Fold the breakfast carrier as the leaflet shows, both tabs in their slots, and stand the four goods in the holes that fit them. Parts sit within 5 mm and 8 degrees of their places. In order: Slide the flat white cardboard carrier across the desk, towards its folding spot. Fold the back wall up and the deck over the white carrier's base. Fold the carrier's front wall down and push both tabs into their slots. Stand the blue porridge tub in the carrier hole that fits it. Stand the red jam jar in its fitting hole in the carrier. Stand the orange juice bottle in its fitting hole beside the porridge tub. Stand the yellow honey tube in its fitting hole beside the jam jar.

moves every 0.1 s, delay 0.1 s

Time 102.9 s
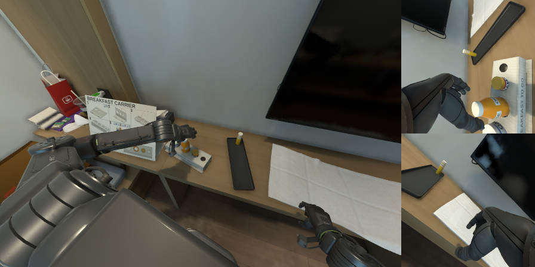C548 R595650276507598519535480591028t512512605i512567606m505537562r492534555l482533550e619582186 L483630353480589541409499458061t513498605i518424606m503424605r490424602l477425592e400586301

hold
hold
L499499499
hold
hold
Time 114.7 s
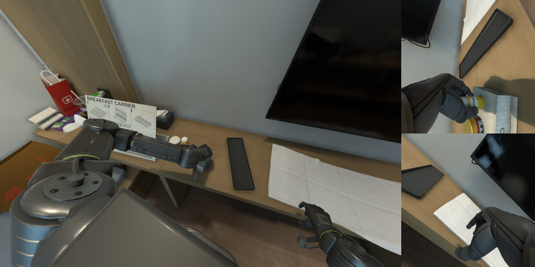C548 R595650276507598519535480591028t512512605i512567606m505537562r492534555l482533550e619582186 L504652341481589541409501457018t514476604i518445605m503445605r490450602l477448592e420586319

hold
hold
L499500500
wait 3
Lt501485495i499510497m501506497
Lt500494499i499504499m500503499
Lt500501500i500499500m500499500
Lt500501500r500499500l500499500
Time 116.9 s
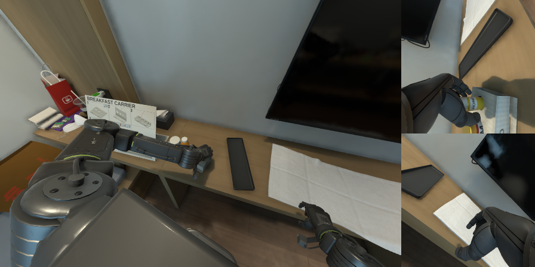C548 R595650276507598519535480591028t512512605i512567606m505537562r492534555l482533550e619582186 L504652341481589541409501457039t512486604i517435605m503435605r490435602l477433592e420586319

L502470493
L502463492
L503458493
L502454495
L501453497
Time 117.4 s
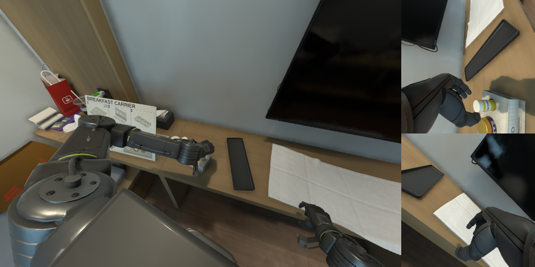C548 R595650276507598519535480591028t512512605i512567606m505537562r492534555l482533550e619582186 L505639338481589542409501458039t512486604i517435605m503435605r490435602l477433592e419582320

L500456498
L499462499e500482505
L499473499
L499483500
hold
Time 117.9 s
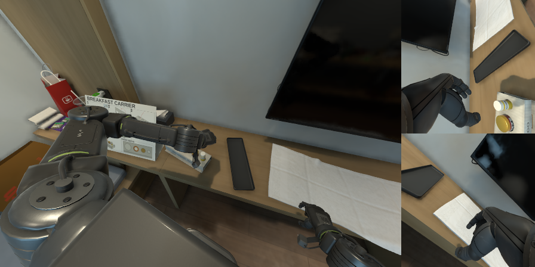C548 R595650276507598519535480591028t512512605i512567606m505537562r492534555l482533550e619582186 L506621338481589542409501458039t512486604i517435605m503435605r490435602l477433592e418575322

hold
hold
L507500493500502500500
L515501486500506500500
L525503477500511500500
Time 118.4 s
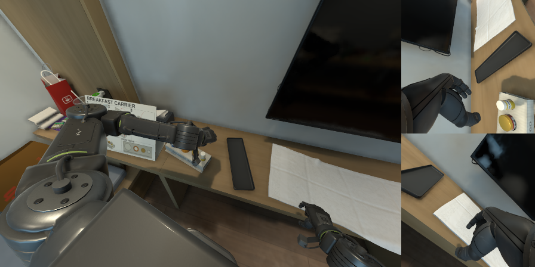C548 R595650276507598519535480591028t512512605i512567606m505537562r492534555l482533550e619582186 L506619338481589541409501458039t512486604i517435605m503435605r490435602l477433592e419574323

L533504471500514500500
L539505467500517500500
L543505464500518500500
L544505463500519500500e542512511
L544505462500520499500e544509509
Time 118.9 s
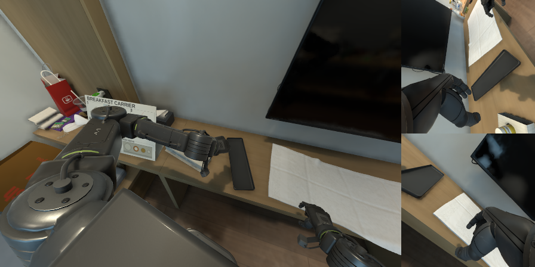C548 R595650276507598519535480591028t512512605i512567606m505537562r492534555l482533550e619582186 L520621326490589544403500477039t512486604i517435605m503435605r490435602l477433592e431580327

L544504463500520499500
L543505463500519499500
L539504466500517500500
L533504471500515500500
L524502478500512499500
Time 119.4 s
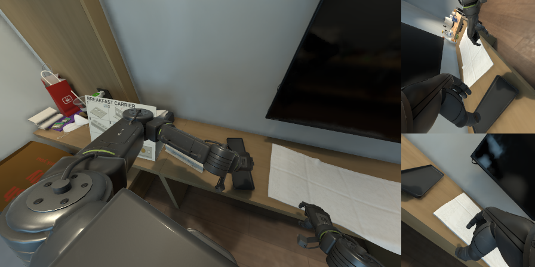C548 R595650276507598519535480591028t512512605i512567606m505537562r492534555l482533550e619582186 L539624311502589546400500504039t512486604i517435605m503435605r490435602l477433592e450584330

L516501485499508499500
L509500491
L505500495
L501500498500501500500
hold
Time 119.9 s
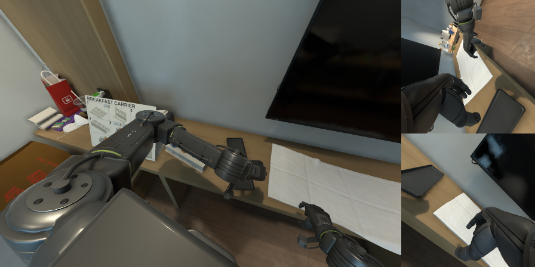C548 R595650276507598519535480591028t512512605i512567606m505537562r492534555l482533550e619582186 L547625304508589545401501516039t512486604i517435605m503435605r490435602l477433592e458586330

hold
hold
hold
hold
hold
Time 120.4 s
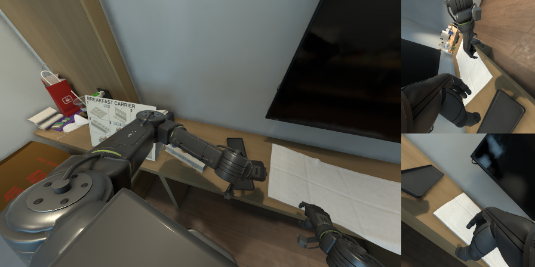C548 R595650276507598519535480591028t512512605i512567606m505537562r492534555l482533550e619582186 L547625304508589545401500516039t512486604i517435605m503435605r490435602l477433592e458586330

hold
hold
hold
hold
hold
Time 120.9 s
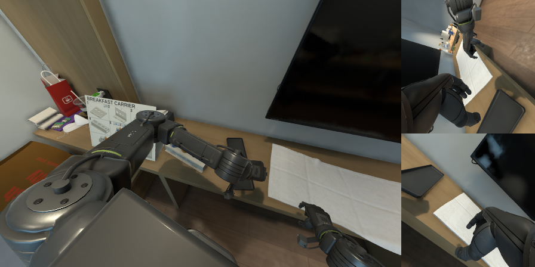C548 R595650276507598519535480591028t512512605i512567606m505537562r492534555l482533550e619582186 L547625304508589545401500516039t512486604i517435605m503435605r490435602l477433592e458586330

done
